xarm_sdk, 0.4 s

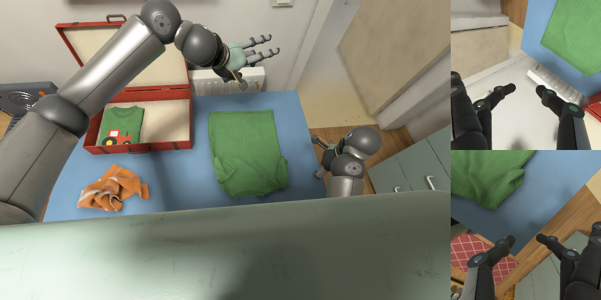R 344 -365 120, 8 0 -100, 70 -71 6, 34, tips 0 -27 145, 23 103 129, 0 25 147, -23 101 131. L 603 -106 347, 45 -54 -71, -13 75 -65, 34, tips 0 27 145, 23 -103 129, 0 -25 147, -23 -102 129. Base. Head -5 64. Camera 116 -6 794, 44 -4 -90, -8 -100 0
right.set_servo_cartesian([344.0, -365.1, 120.5, 176.7, -3.5, 44.8])
right.set_gripper_position(233)
right.move_thumb(0.0, -26.9, 145.0)
right.move_index(23.0, 102.9, 128.8)
right.move_middle(0.0, 25.3, 146.6)
right.move_ring(-23.0, 101.0, 130.6)
left.set_servo_cartesian([602.6, -106.5, 346.6, -137.8, 15.5, -156.4])
left.set_gripper_position(230)
left.move_thumb(0.0, 26.5, 145.0)
left.move_index(23.0, -102.6, 129.2)
left.move_middle(0.0, -25.4, 146.7)
left.move_ring(-23.0, -102.3, 129.3)
base.move(0.0, 0.0, 0.0)
head.move(-4.7, 63.9)

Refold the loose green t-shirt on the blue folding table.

right.set_servo_cartesian([344.0, -365.1, 120.3, 176.7, -3.4, 44.8])
right.move_thumb(0.0, -27.6, 145.1)
right.move_index(23.0, 102.8, 128.9)
right.move_middle(0.0, 25.3, 146.3)
right.move_ring(-23.0, 102.8, 128.8)
left.set_servo_cartesian([672.2, -109.9, 318.9, -128.1, 8.8, -133.4])
left.move_thumb(0.0, 26.4, 145.0)
left.move_index(23.0, -102.5, 129.3)
left.move_middle(0.0, -25.9, 146.5)
base.move(0.0, 0.1, 0.0)
